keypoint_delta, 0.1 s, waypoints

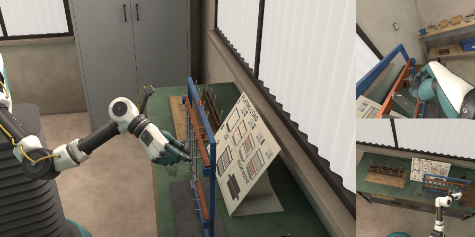R 7 583 823, 83 56 8, 10 -1 -99, 8, tips 16 30 124, 15 63 126, 7 44 67, -10 41 59, -22 41 54. Base. Camera 1681, -2 49 87, 100 3 0

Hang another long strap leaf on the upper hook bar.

R499501501503498491502498507t501505498i501494499m500500501r500500500l501500500 B500500500
